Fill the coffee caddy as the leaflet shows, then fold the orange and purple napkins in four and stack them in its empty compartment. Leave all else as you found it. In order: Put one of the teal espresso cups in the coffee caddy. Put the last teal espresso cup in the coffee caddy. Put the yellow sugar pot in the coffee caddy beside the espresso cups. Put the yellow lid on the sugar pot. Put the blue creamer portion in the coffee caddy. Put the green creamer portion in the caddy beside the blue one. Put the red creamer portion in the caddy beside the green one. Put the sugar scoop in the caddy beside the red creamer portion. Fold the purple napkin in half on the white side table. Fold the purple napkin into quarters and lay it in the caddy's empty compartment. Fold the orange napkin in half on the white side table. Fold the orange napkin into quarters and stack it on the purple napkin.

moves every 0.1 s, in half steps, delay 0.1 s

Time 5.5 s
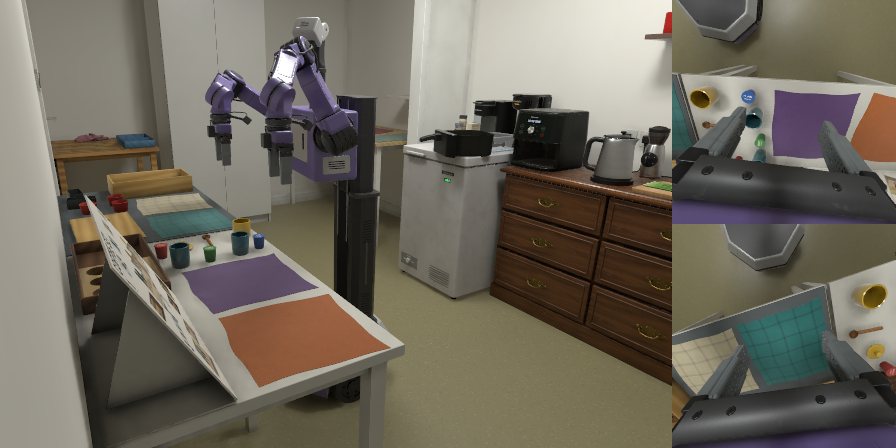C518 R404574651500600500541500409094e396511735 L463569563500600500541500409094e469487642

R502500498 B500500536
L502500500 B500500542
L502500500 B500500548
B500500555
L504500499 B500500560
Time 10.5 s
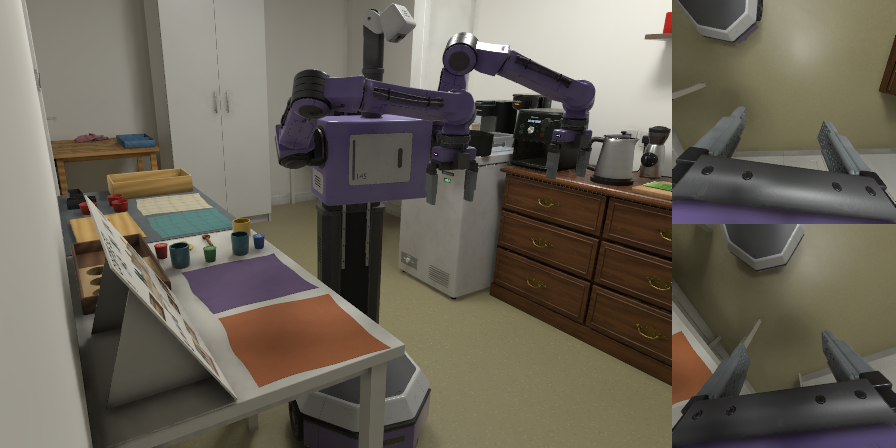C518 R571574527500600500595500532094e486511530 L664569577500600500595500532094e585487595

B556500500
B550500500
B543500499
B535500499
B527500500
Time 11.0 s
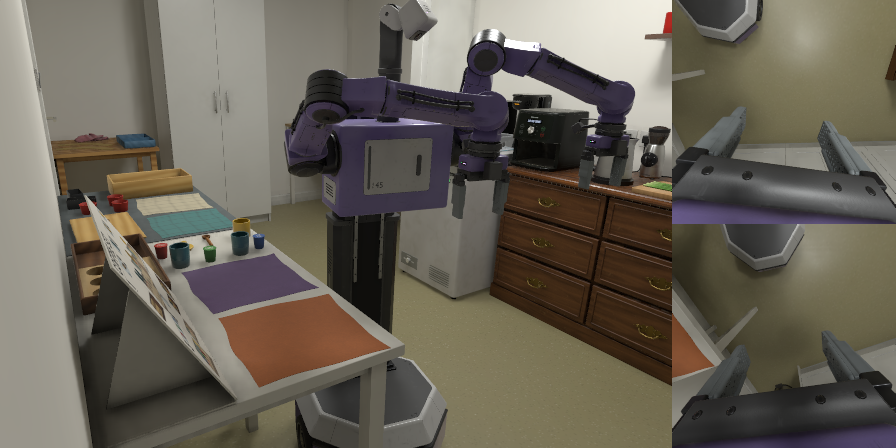C518 R580574501500600500595500532094e495511503 L673569551500600500595500532094e594487567

B519500500
B511500500
B504500498
B500500493
L498498502 B499500483
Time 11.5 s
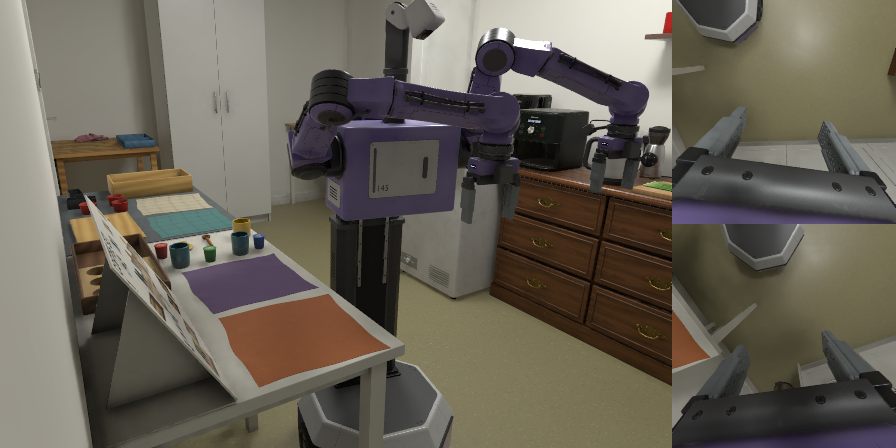C518 R581574494500600500595500532094e498511494 L675569544500600500595500532094e597487558

B500500473
R497500496 B500500463
L499500494 B500500455
R498500498 B500500447
B500500441
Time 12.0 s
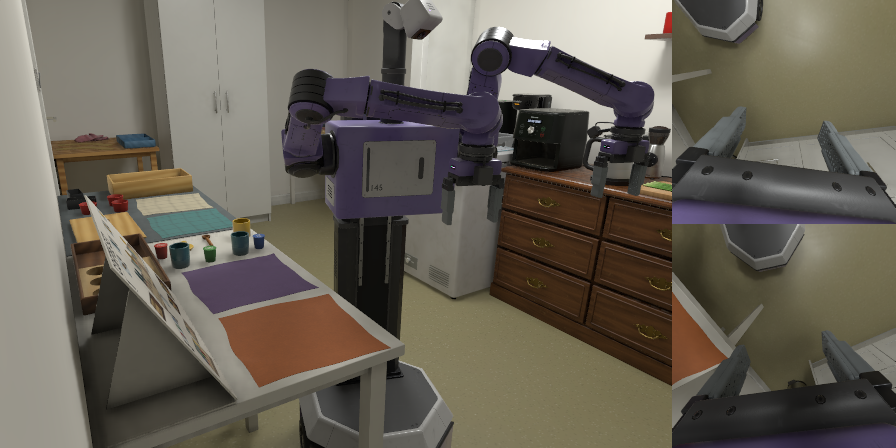C518 R569574489500600500598500520094e488511499 L668569527500600500598500520094e593487552

R498500500 L498498498 B500500434
B500500429
B500500424
R498500500 B500500421
B500500418
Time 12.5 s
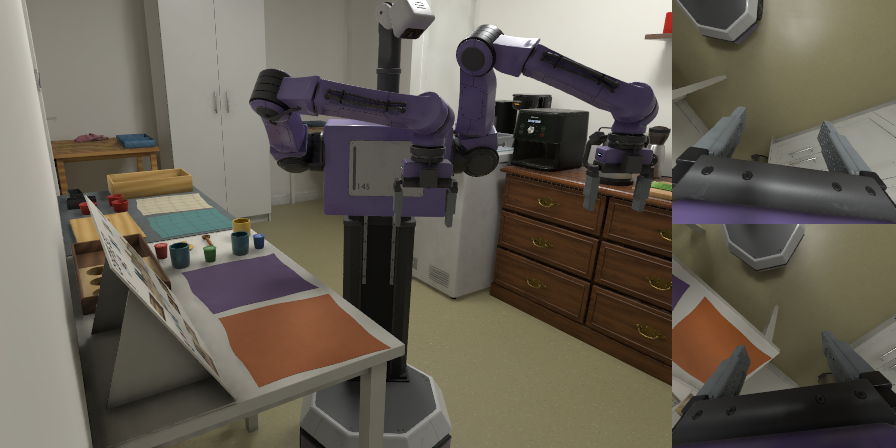C518 R542574483500600500600500494094e467511513 L648569494500600500600500494094e582487538

B500500417
B500500417
B500500419
B500500421
B500500424
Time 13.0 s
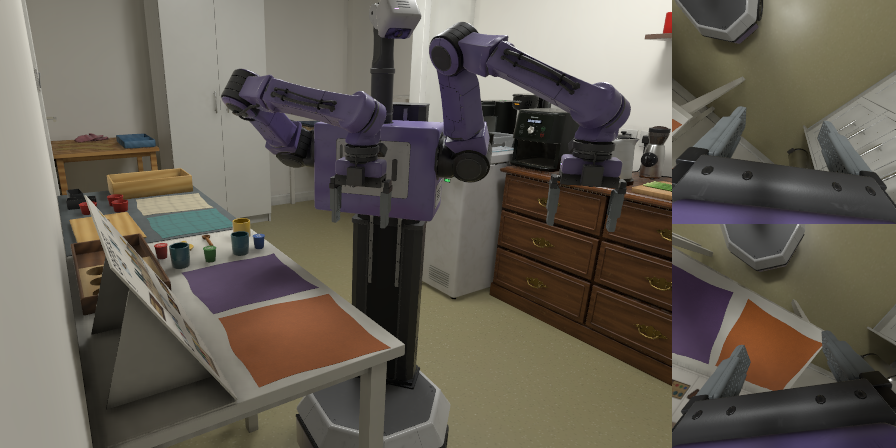C518 R509574486500600500593500464094e447511537 L614569464500600500593500464094e565487526

B500500429
B500500435
B500500441
B500500448
L502500502 B500500456
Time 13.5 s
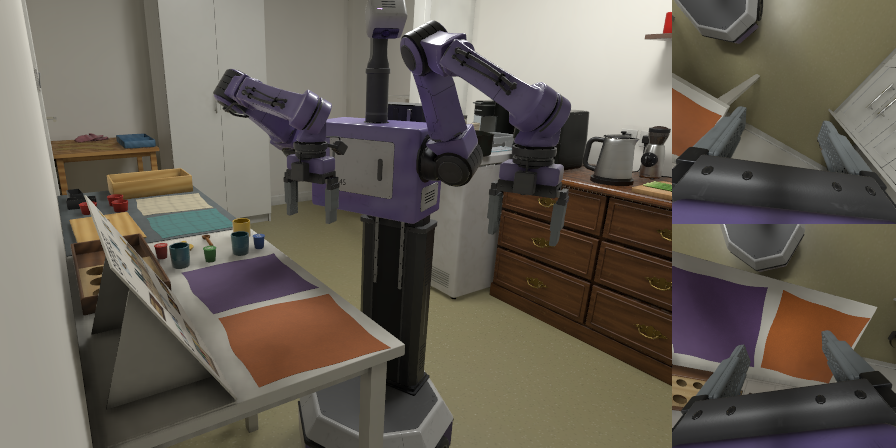C518 R485574495500600500582500442094e436511561 L581569449500600500582500442094e548487521

B500500465
R502500500 B500500474
B500500483
R504500497 L504500501
hold
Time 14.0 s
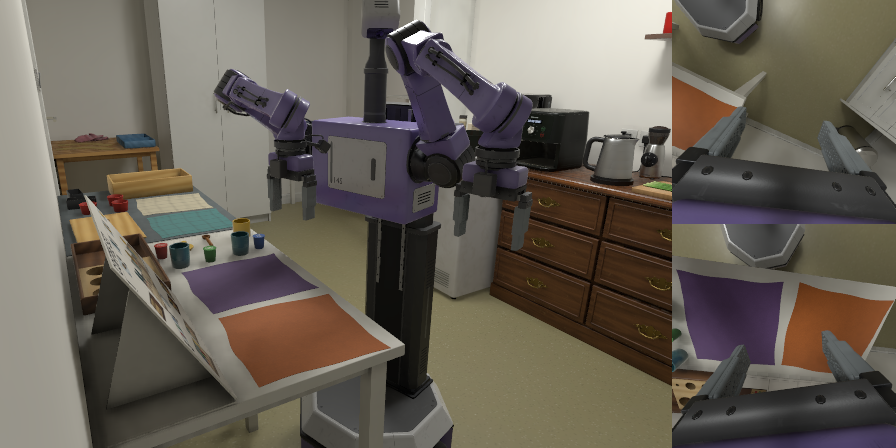C518 R475574501500600500575500434094e434511573 L566569445500600500575500434094e539487520

hold
hold
hold
L498500500
hold
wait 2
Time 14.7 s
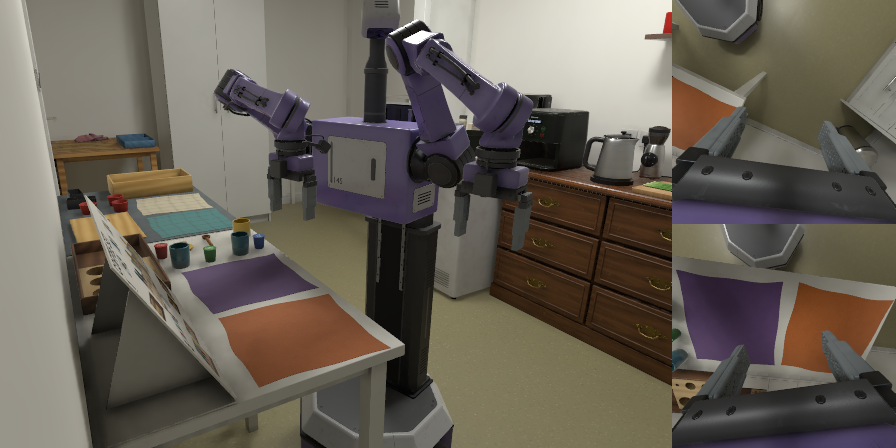C518 R476574501500600500575500434094e434511573 L567569445500600500575500434094e539487520

R491500496496502503500
R477502488491502508500
R457504477484504515500
R437504467478506522500
R417500456469508530500
R399494447460508536500
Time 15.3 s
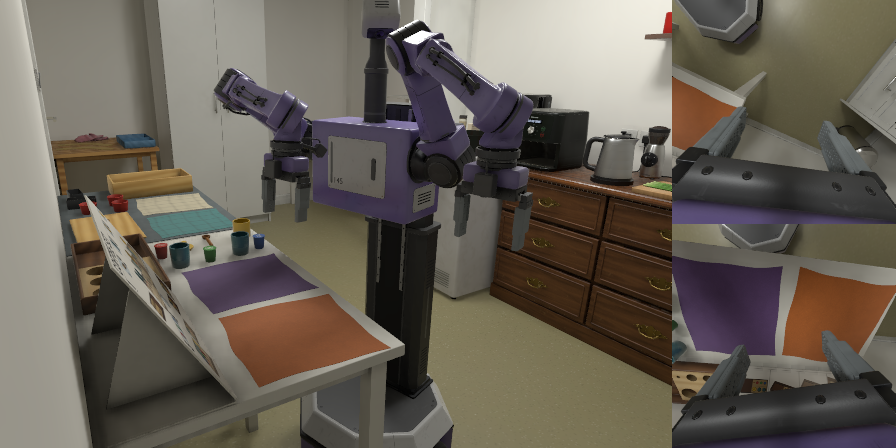C518 R470575497493600493574500433094e433511574 L567569445500600500575500434094e539487520

R383482438451508541500
R370470434445506544500
R366454433440500549500
R368438434436492550500
R379424438432484551500
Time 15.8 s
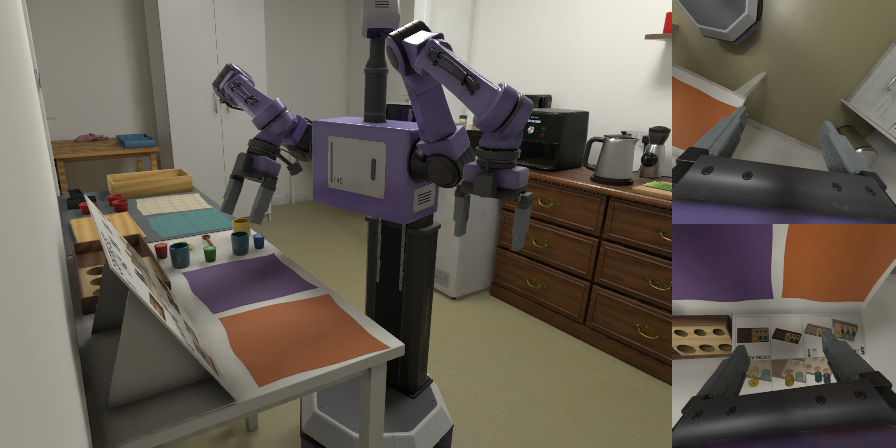C518 R447571485465586463571498429094e431508580 L567569445500600500575500434094e539487520

R397414445434476550500e478484557
R419412456435466548500e481482562
R446416469443454545500e483482566
R475430486451446541500e480484571
R499450504461440533500e481488575
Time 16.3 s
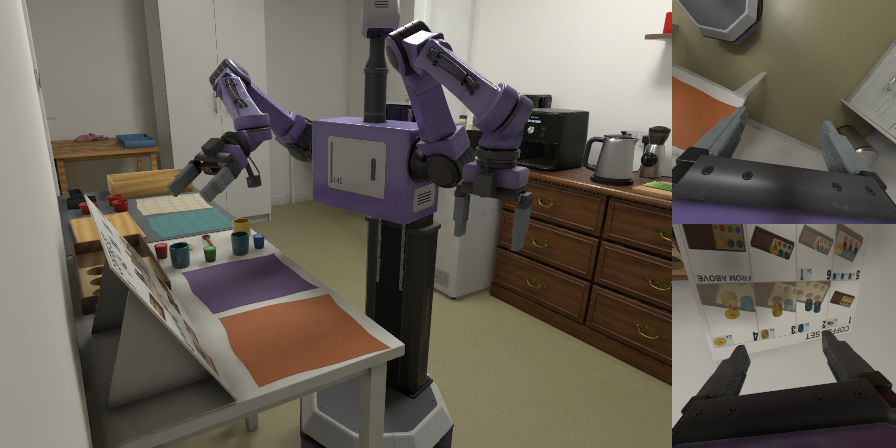C518 R426555474453545425583495445094e426505592 L566569445500600500575500434094e539487520

R514474522472438523500e481492577
R517500540484440511500e482498578
R514526554497446496500e483500576
R504550566510454486500e485504574
R492572579523464480500e486508570
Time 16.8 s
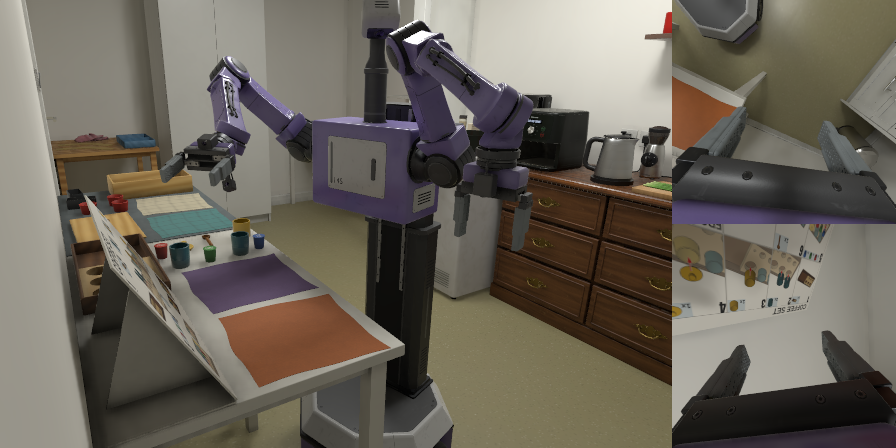C518 R427550479484523404599501484094e423503607 L567569445500600500575500434094e539487520

R479590589535476478500e488510567
R469602599543486478500e489512565
R460610607549496481500e491514561
R449614615552506485500e494514558
R442616618555514488500e496516556
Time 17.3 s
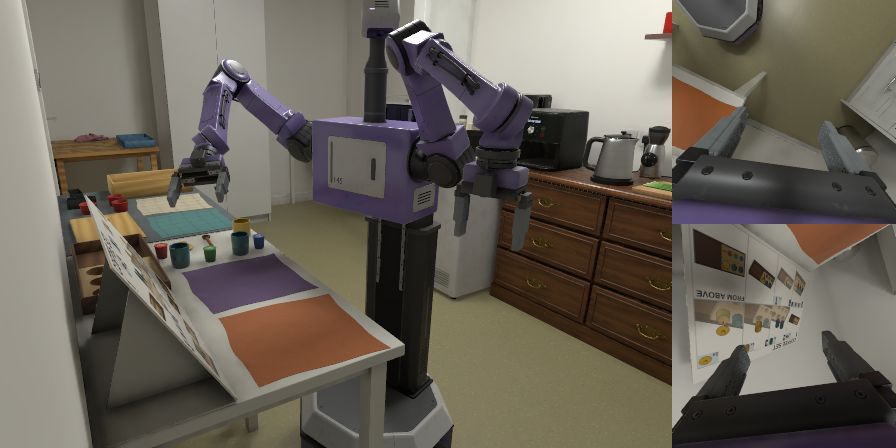C518 R424567497506544410599488500094e420505621 L566569445500600500575500434094e539486520

R434610619552522493500e495518552
R431600616550526495500e496518547
R429590612545530500500e498518543
R429578604539532503500e498516537
R434566595534532506500e500516533
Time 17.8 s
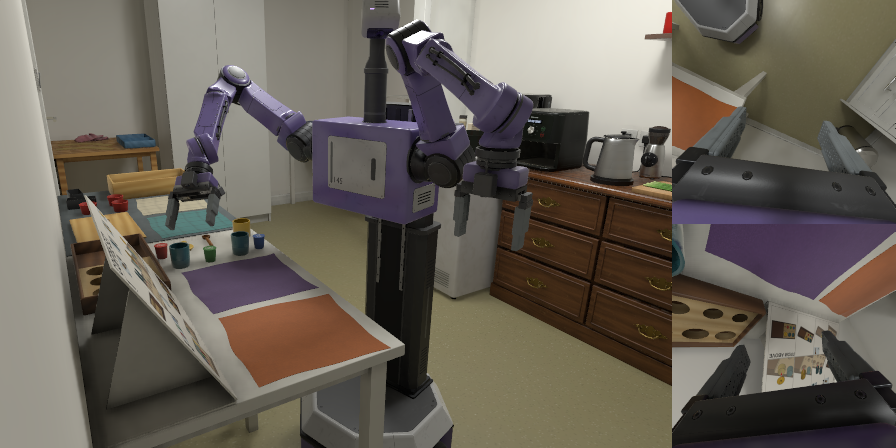C518 R411589521498572431597485482094e419509632 L566569445500600500575500434094e539487520

R438554584528532507500e499514527
R442544573524530508500e498514525
R450534562518526509500e499510518
R460526550514522508500e500508514
R470518538510518508500e500506510
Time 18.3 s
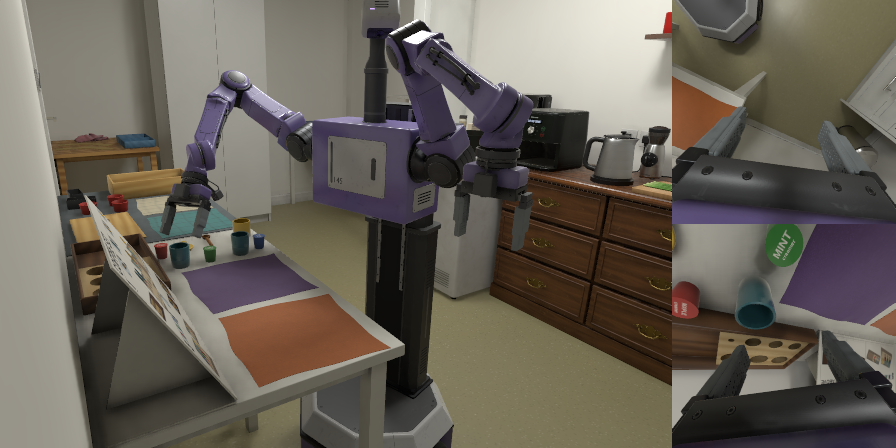C518 R399600538482584448591494460094e419513639 L566569445500600500575500434094e539486520

R480510524507512505500e499504506
R488506512e500502502
R493502505502504502500
hold
hold
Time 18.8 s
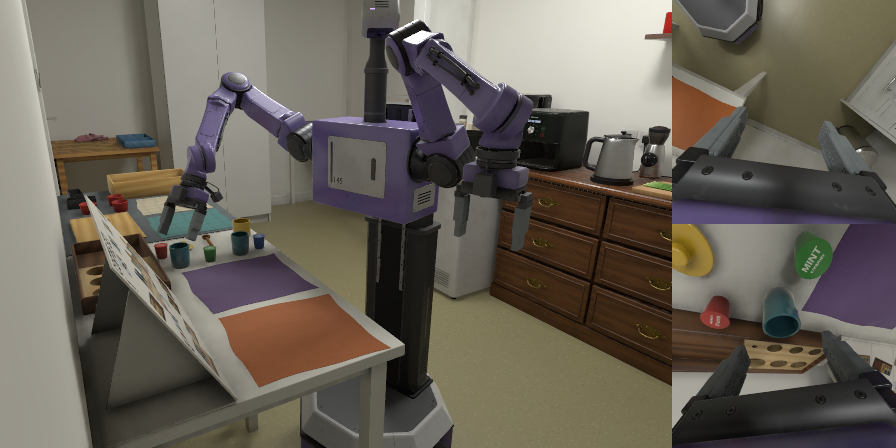C518 R395603543475585454588500452094e419514640 L566569445500600500575500434094e539487520

hold
R502502500500500500478
R502512500
R504526499500498500500
R504540499
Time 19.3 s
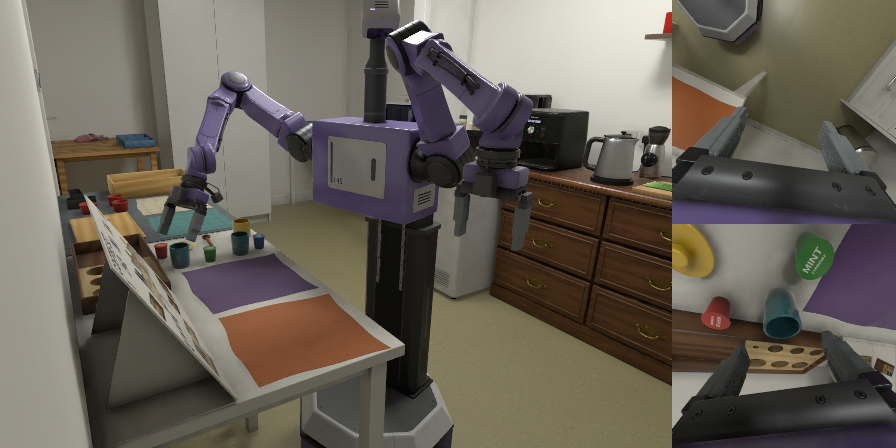C518 R395604543475585454588500452094e419513639 L566569445500600500575500434094e539487520

R504546499e481524487
R502546500
R502540500
R500526502
hold
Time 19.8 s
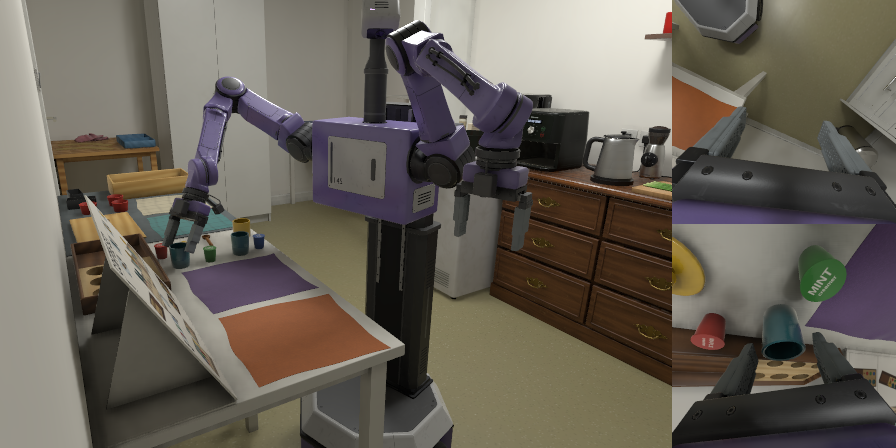C518 R395613543475585454588500452072e415517637 L566569445500600500575500434094e539487520

hold
R502502500500500500460
R502500500500500500460
R500500500500500500460
R500500500500500500490
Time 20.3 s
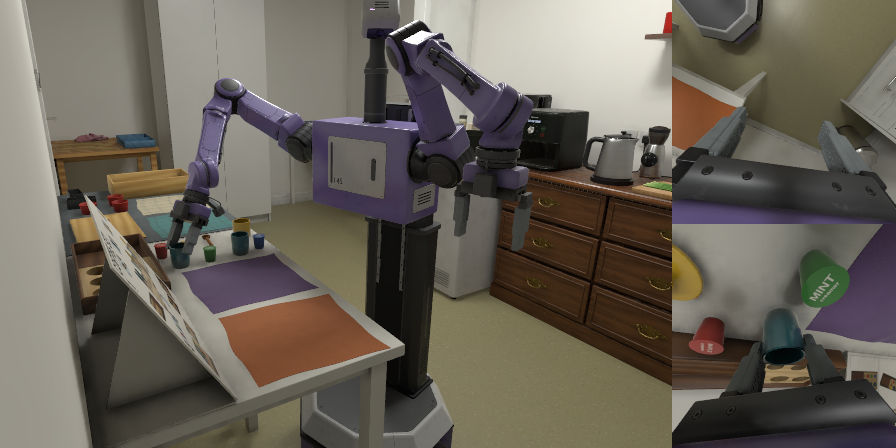C518 R395614543475585454588500452050e415518637 L566569445500600500575500434094e539487520

R500500500500500500490
R500500500500500500490
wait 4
R500480500
R497458494
R488428476498496500500
R477416449494490503500e511474492
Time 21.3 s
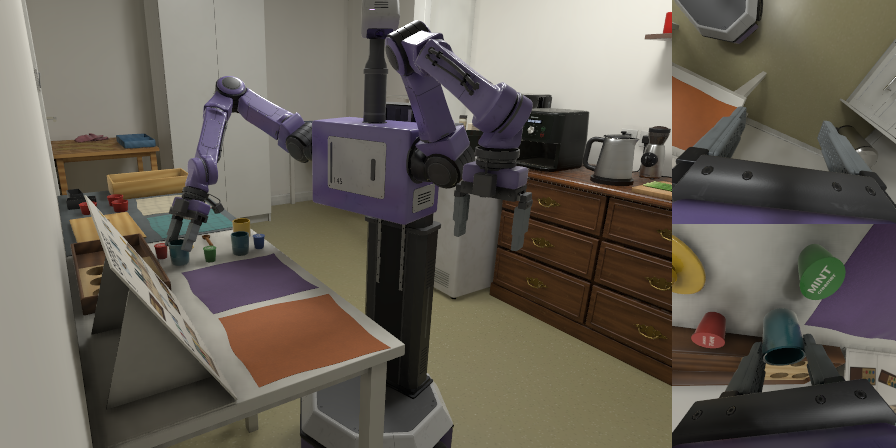C518 R395610543475585454588500452050e416517637 L566569445500600500575500434094e539487520

R463432417491482504500e492496467 L502500500
R450462393489476504500e473520442
R442490378486474502500e462538422
R438502371485472505500e458554414
R438508369485472505500e458568414
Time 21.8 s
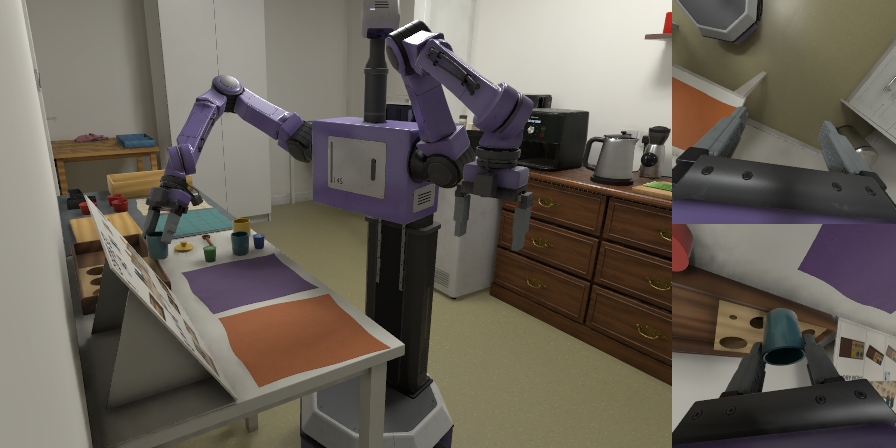C518 R386600525481582446594499465050e414516629 L567569445500600500575500434094e539487520

R440510370483472505500
R440510370483472505500
R441512376485474505500
R451516397487478504500
R465520427490484502500
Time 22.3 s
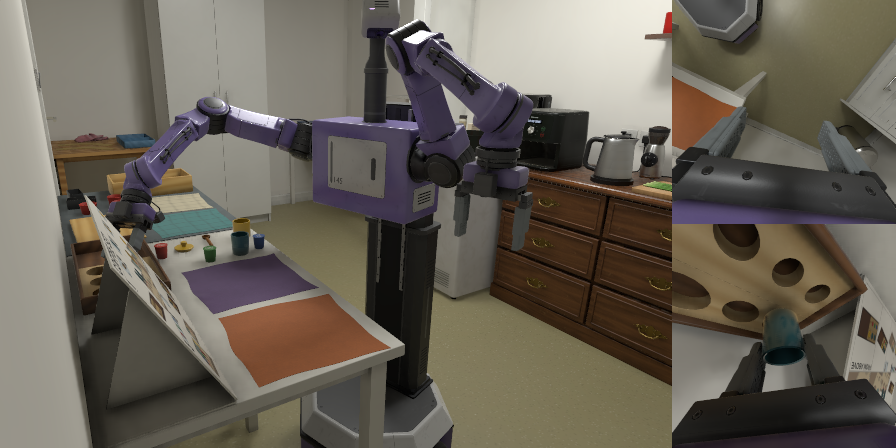C518 R374602498490576435599500484050e407531610 L567569445500600500575500434094e539486520

R478516459
hold
hold
R500500498
hold
hold
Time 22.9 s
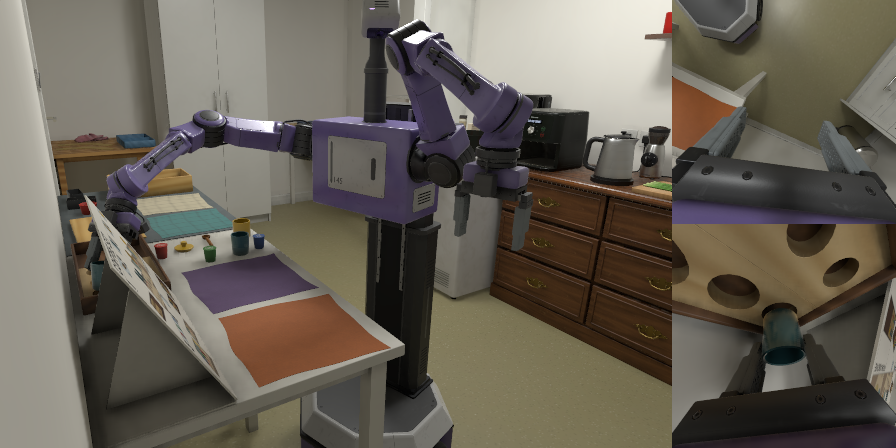C518 R371605491493573432599500489050e406540602 L567569445500600500575500434094e539486520

R500502500
R500506500
R500510500
R500514500
R500514500504500501500
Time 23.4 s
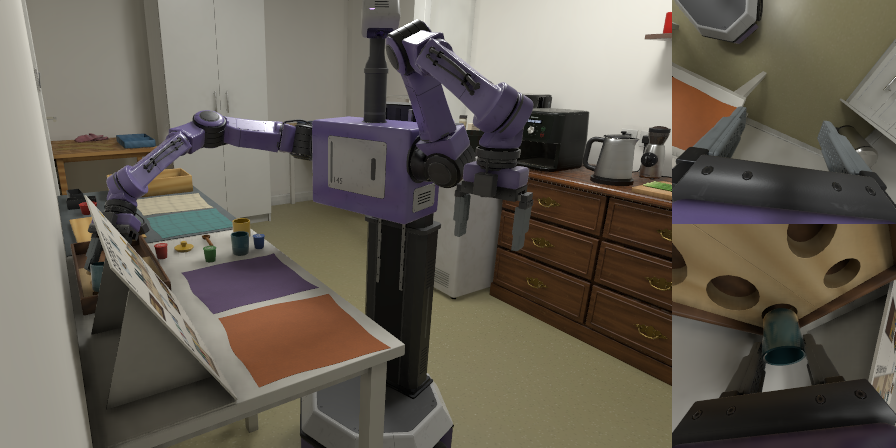C518 R371605491493573432599500489050e406540602 L567569445500600500575500434094e539486520

R502514500510500500500
R502512498516500499500
R501512496522500498500
R499510494522500498500
R499510494522500498500
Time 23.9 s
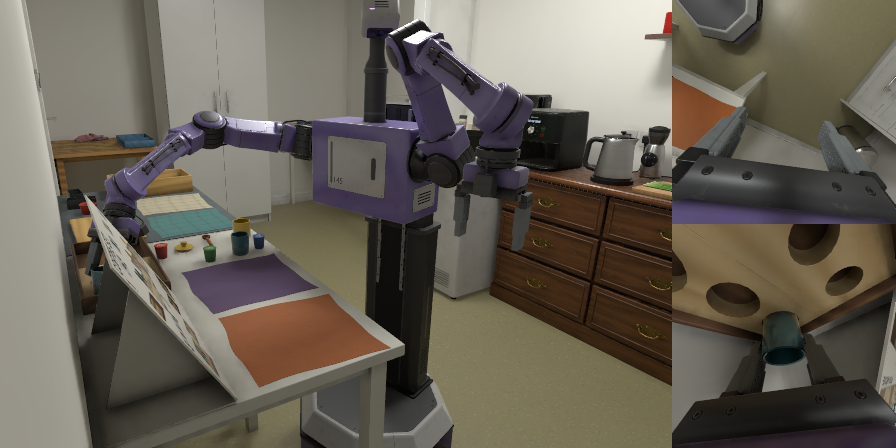C518 R371608491493578438599500490050e407540598 L567569445500600500575500434094e539486520

R499510494518500499500
R499512496
R499512496506500499500
R500512498
R500510500502500500510
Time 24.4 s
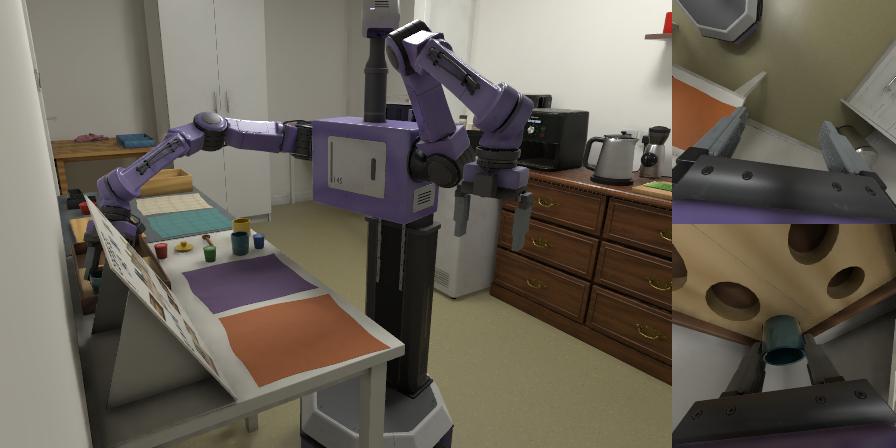C518 R370611490494585447599500490050e409540591 L567569445500600500575500434094e539486520

R500508502502500500509
hold
R500502500500500500500
hold
hold
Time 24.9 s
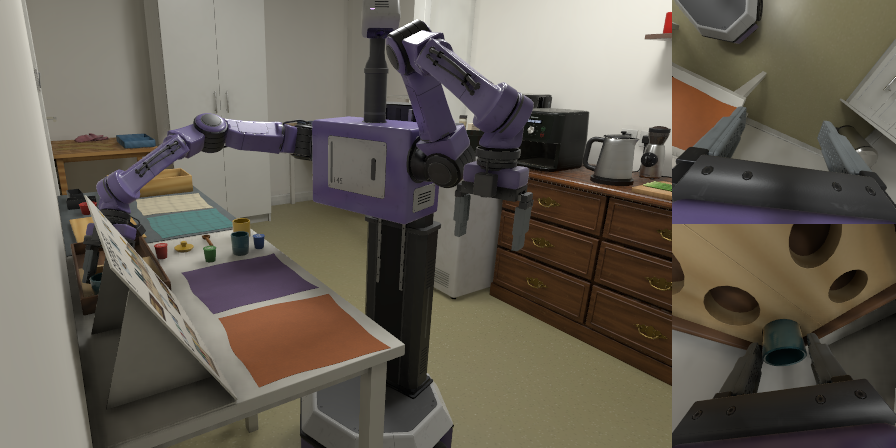C518 R371612489495585448599500490059e409541590 L567569445500600500575500434094e539486520

hold
R500478502
R503454504500498500500
R516426520500490500500e493466538
R533412537498480500513
R551428560498468498500
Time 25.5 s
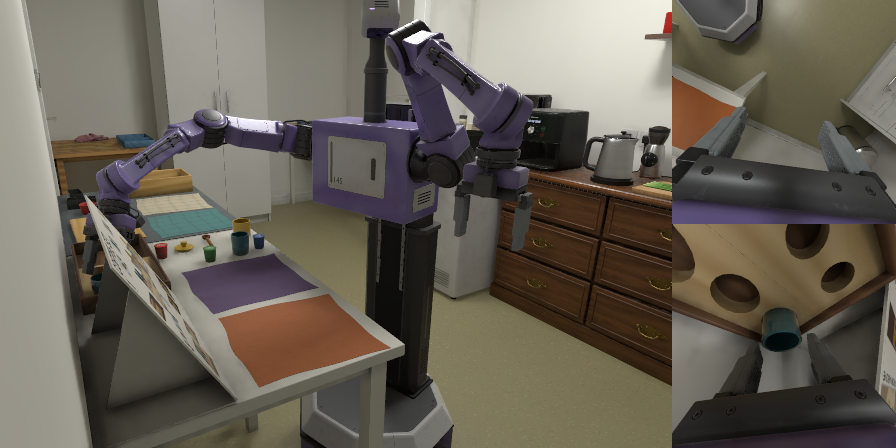C518 R372605491496585448600500492059e409538592 L567569445500600500575500434094e539486520

R565456578498458498500
R575484588497452496500
R577502592497450496500
R580508593497448496500e489524597
R578510594497448496500
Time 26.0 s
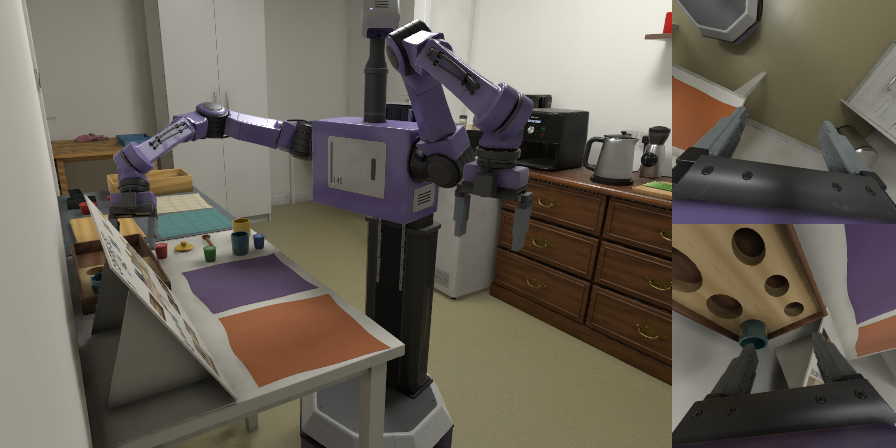C518 R385598507512584447598499521072e406534611 L567569445500600500575500434094e539486519

R578510594497448496500
R578510596497448496500
R578508596497450496500
R578510596497450496500
R578510598497448496500
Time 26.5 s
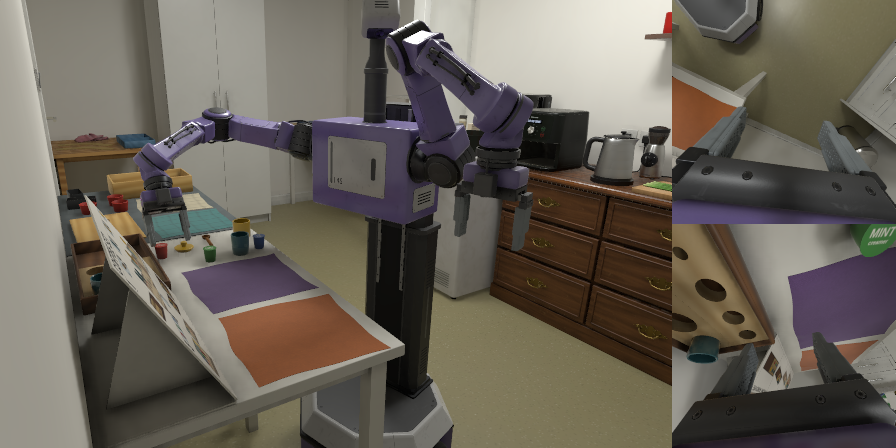C518 R400600526531583453585499553072e406539629 L567569445500600500575500434094e539487520

R578512598497448496500
R578510598497448496500
R576510598497448496500
R576510598499448496500
R575510600499448496500
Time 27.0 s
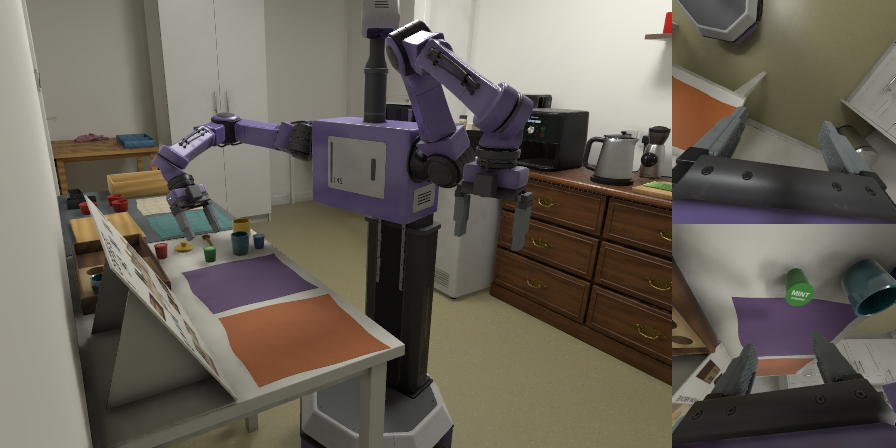C518 R416602545547581465561499579072e409544644 L567569445500600500575500434094e539487520

R575510600499448496500
R572510597497450496500
R564510586497456496500
R553510570497464496500
R535508547500476498500
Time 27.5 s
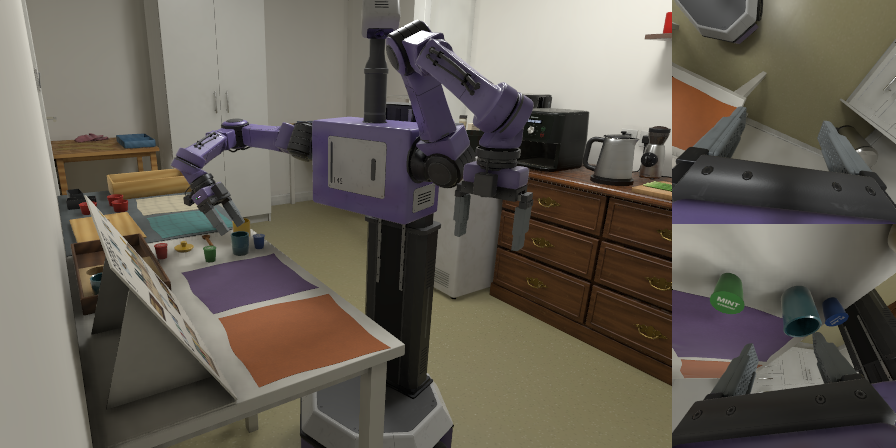C518 R430604564557580481531500595072e415550655 L567569445500600500575500434094e539487520

hold
hold
hold
hold
R500510502
R500520502
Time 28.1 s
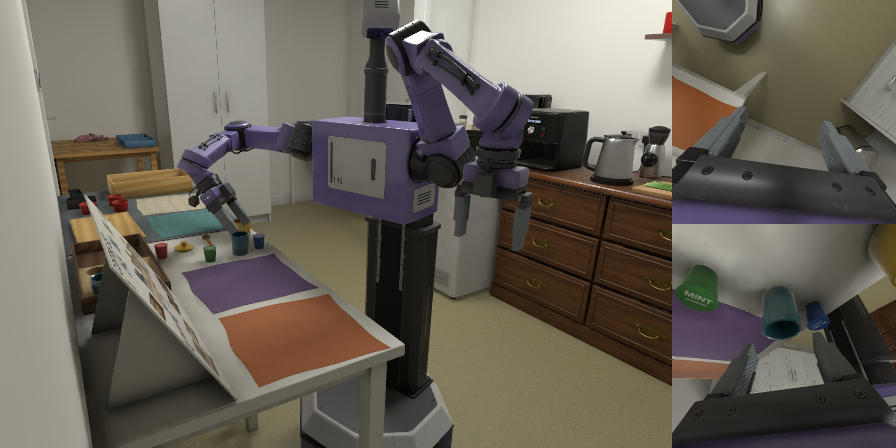C518 R433605568559580485524500597072e417552658 L567569445500600500575500434094e539487520

R500534502
R500540502
R500540502
R500534502
R500522500
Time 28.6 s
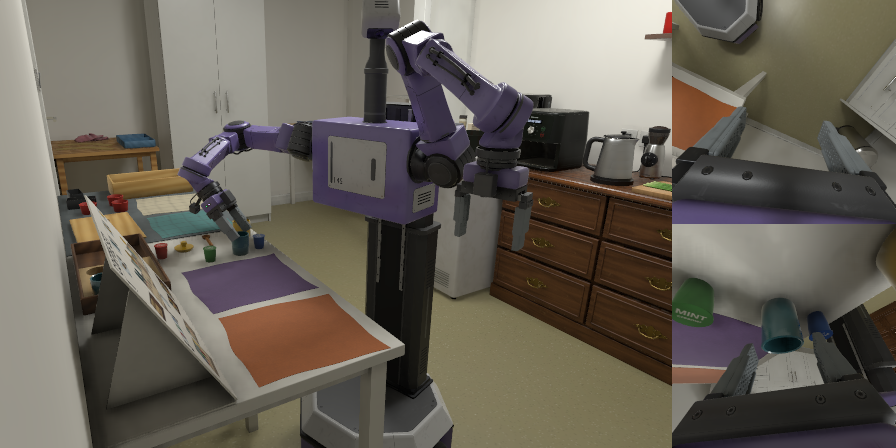C518 R433611569559579486524500597072e416552658 L567569445500600500575500434094e539487520

hold
hold
R500502500500500500460
R500500500500500500460
R500500500500500500460
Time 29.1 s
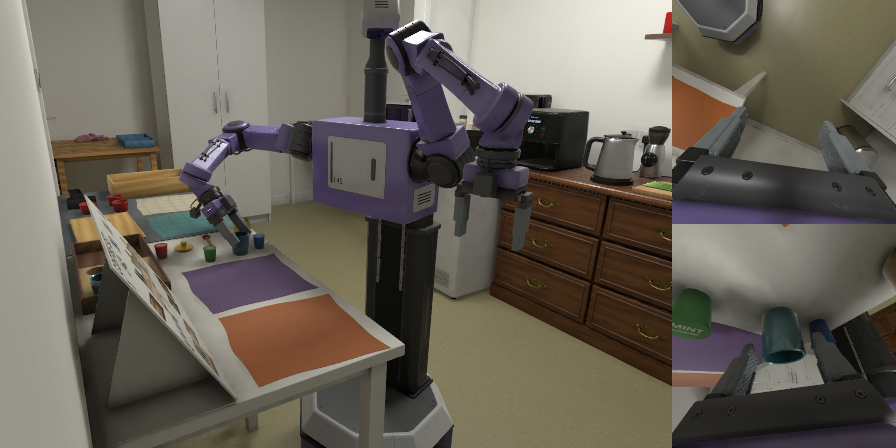C518 R433614569559580485524500597061e416552657 L567569445500600500575500434094e539487520

R500500500500500500490
R500500500500500500490
R500500500500500500490
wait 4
R500476500
R495452495500502500500
R478424478498512498500
R456414457497524496500
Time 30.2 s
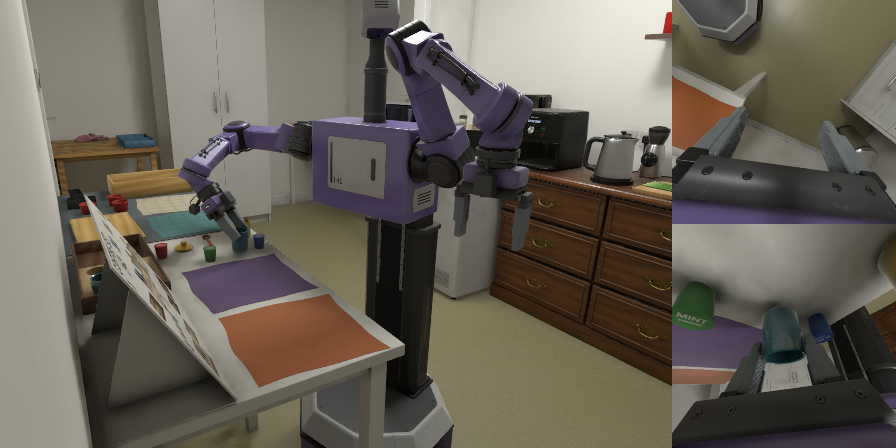C518 R433609568559580485525500597051e416552658 L567569445500600500575500434094e539487520

R433430435495536497500
R419456421495544495500
R411482412493550495500
R407494409493552495500e477486460
R405500409493552495500
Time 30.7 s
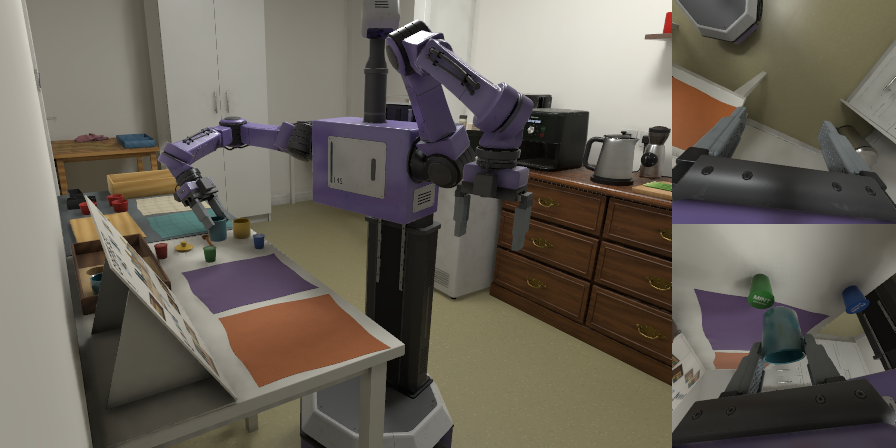C518 R419599554555577468549501587051e413548653 L567569445500600500575500434094e539487520

R405502409493552495500
R403502410491554496500
R403502410491554497500
R401502410491554497500
R401502412493554497500
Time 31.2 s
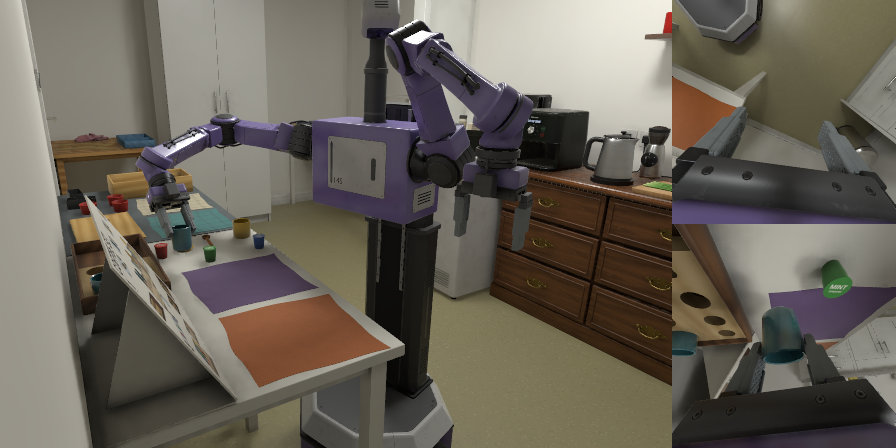C518 R399599536542573446577503564051e409545643 L567569445500600500575500434094e539487520

R401502412493554495500
R401502412493552495500
R399502412493552495500
R399504414493552497500
R399504414493554497500e491502424
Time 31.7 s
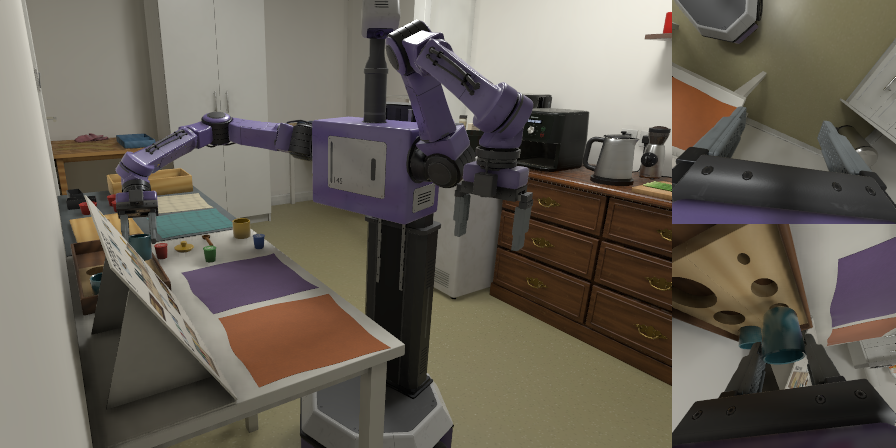C518 R379599518522569431595501532051e405543630 L567569445500600500575500434094e539487520

R404510420493552497500
R426524438493540497500
R450538460496528499500
R474534480
hold
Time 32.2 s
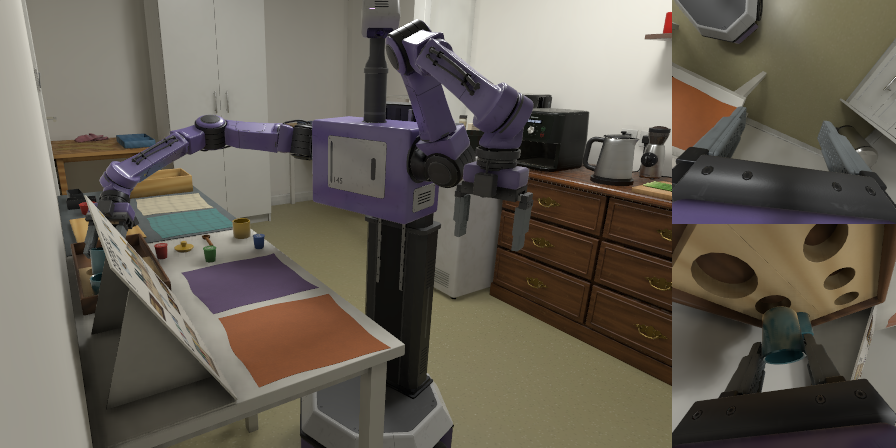C518 R363603505503566425600500504051e404544616 L567569445500600500575500434094e539486520

R496508499
hold
hold
hold
R500502502
R500506502
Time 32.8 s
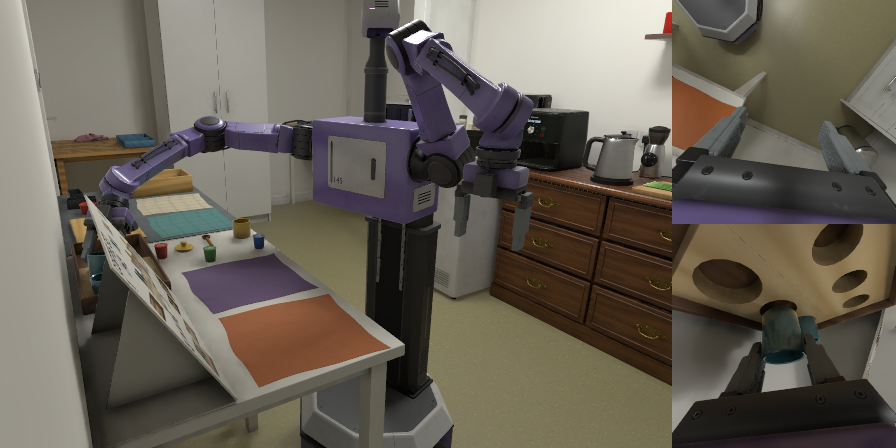C518 R362605504502566425600500502051e404545614 L567569445500600500575500434094e539486520

R500510502
R500512502
R502514500504500499500
R502514500510500500500
R502512498518500501500
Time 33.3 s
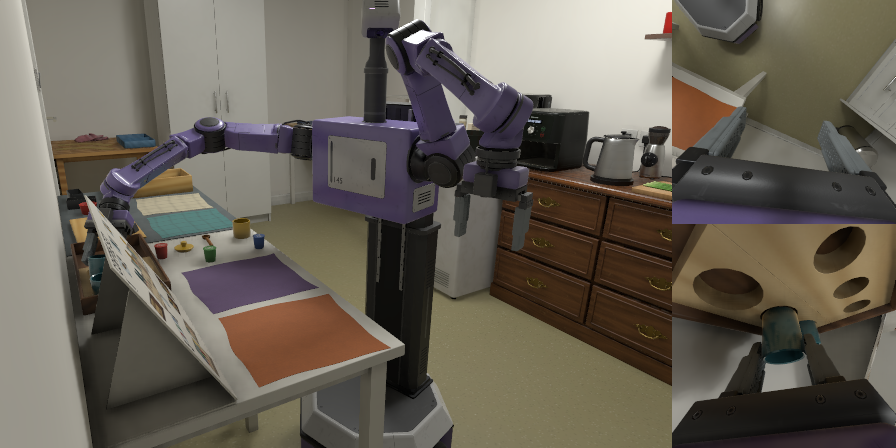C518 R362607505502566425600500502051e404546614 L567569445500600500575500434094e539486520

R499510496523500502500
R499510494523500502500
R499512494520500500500
R499512494516500501500
R499512496512500500500
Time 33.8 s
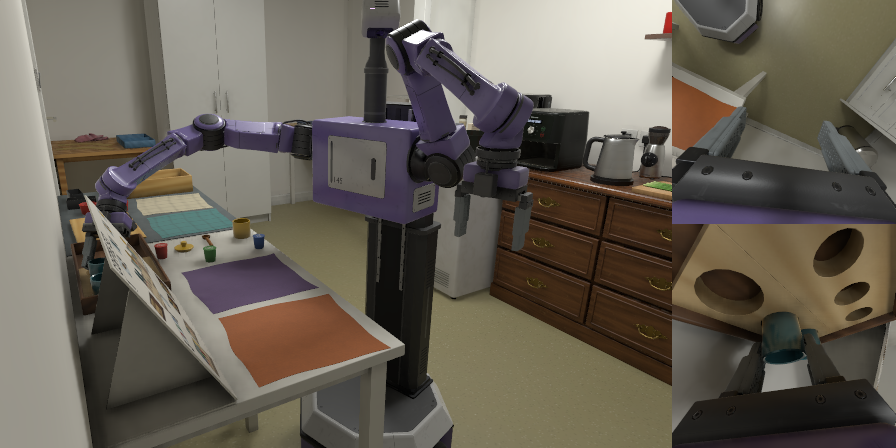C518 R362609504502576435600500502051e405543607 L567569445500600500575500434094e539486520

R501512496508500501500
R500512500
R502512500502500500510
R500508500500500500508
hold
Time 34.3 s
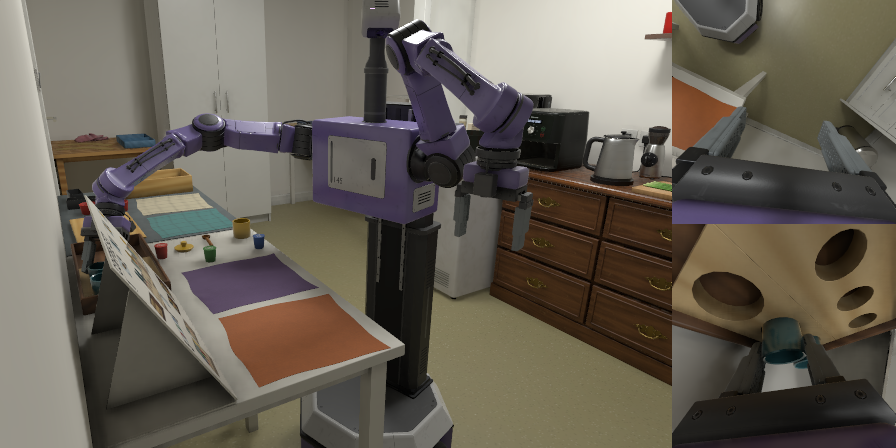C518 R362612503502580440600500502055e405543603 L567569445500600500575500434094e539486520

hold
hold
hold
R500476502
R500450502
R506412509500498500500
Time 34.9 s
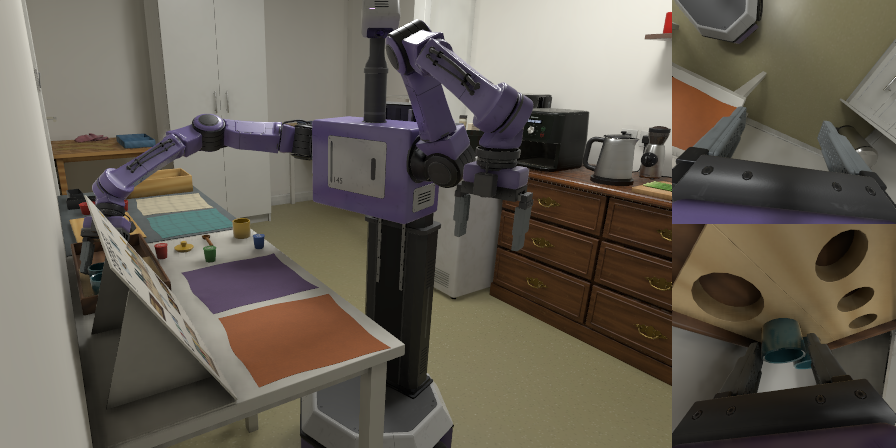C518 R362611503502580439600500502059e405543603 L567569445500600500575500434094e539486520

R516392522502494500516
R536400553502486502500
R554428586504478501500e503466605
R571466611504472501500
R579494624504468501500
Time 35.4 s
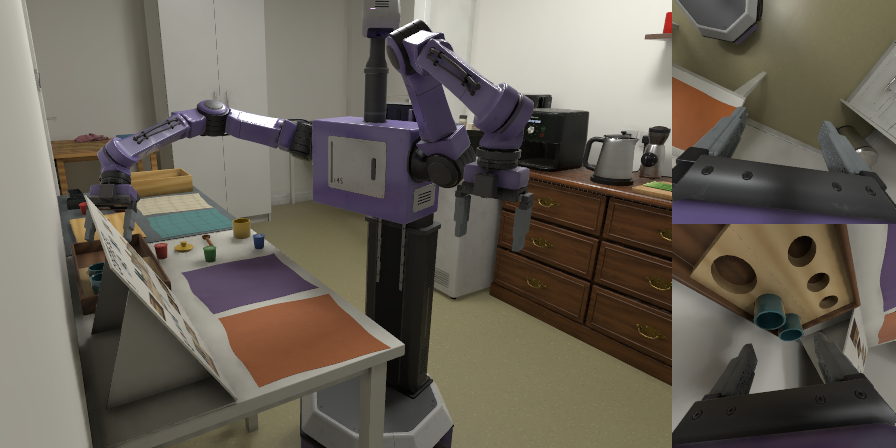C518 R368593512505580441599501510075e406533614 L567569445500600500575500434094e539486519

R582512628504466501500
R584520629507464503500
R586522629507464503500
R586524629506464501500
R586524629506466501500
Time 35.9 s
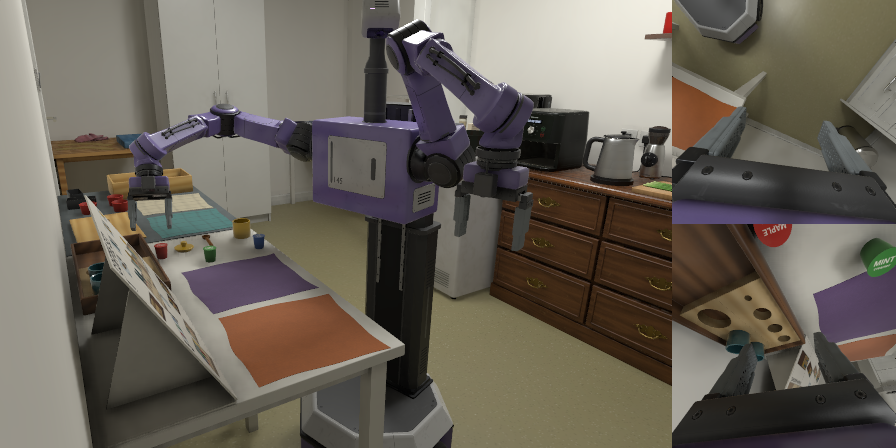C518 R384595538516582446595503532075e409537641 L567569445500600500575500434094e539486519

R584524631506466501500
R584524631506464501500
R584524631506464501500e577614592
R584522629506464501500e585604580
R582522632507466503500
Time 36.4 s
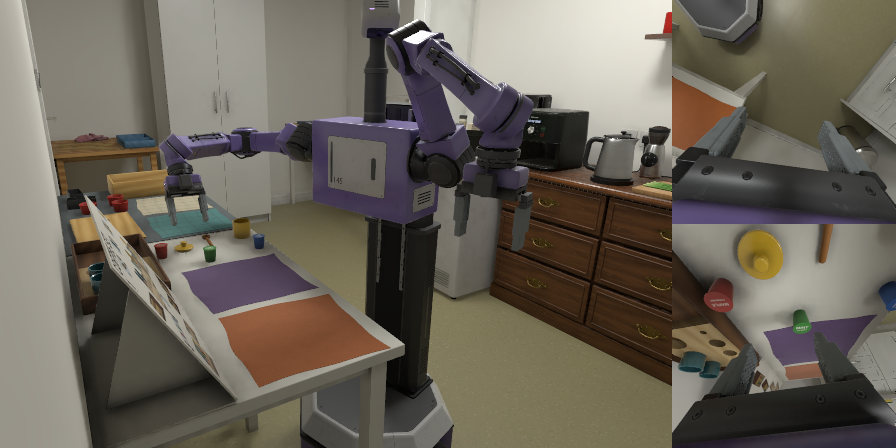C518 R401600564527584454584502554075e421557663 L567569445500600500575500434094e539486519

R580522632507466503500
R581524634507466503500
R581524634509464503500
R580522630509466503500
R569520612508470501500e605518540
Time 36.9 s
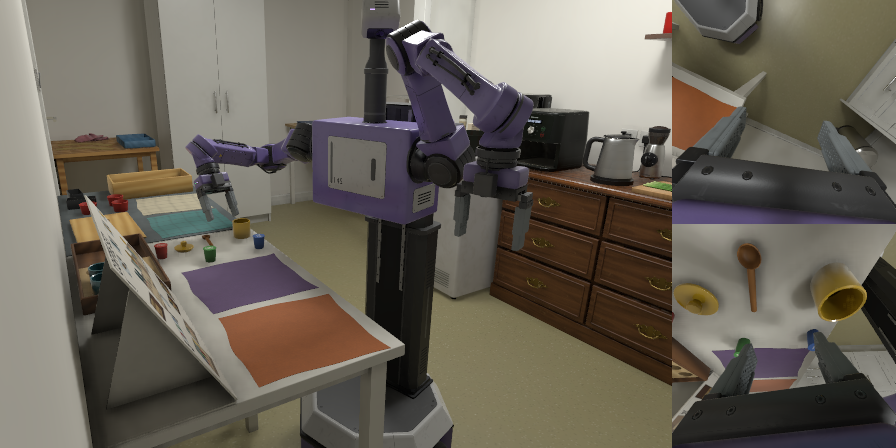C518 R418604590534587464570502572075e442574677 L567569445500600500575500434094e539487520

R554516588506476501500e584510528
R532510555
hold
R506502511
hold
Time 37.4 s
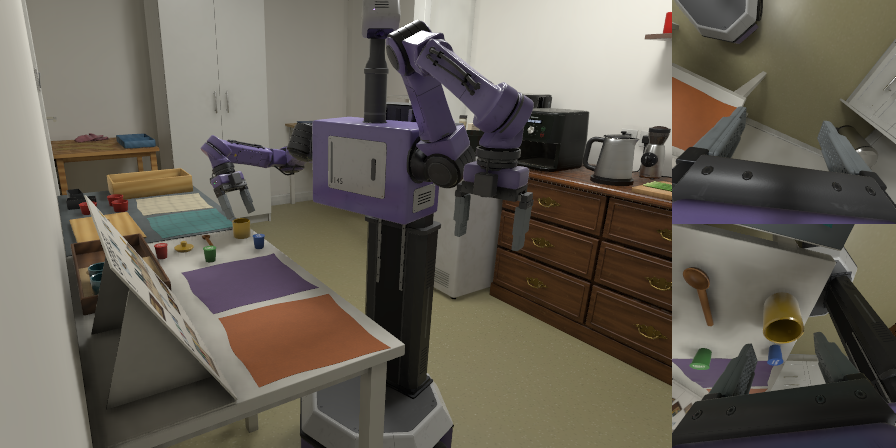C518 R426606604537588471560501580075e458576682 L567569445500600500575500434094e539487520

hold
hold
R500510500500498498500
R500522502
R500534502
R500540502
